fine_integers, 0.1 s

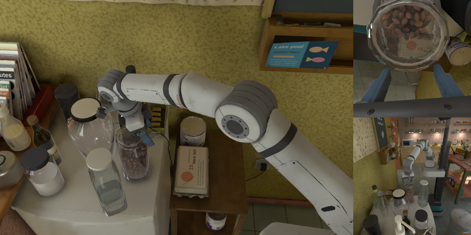R 371 567 1056, 11 -31 -94, 95 31 1, 68. Camera -228 373 1803, 67 12 -73, 16 -99 -1
37116,56722,105610,16751,23045,-2773,6758

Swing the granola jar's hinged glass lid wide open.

37053,57202,106088,17566,24142,-1507,10008
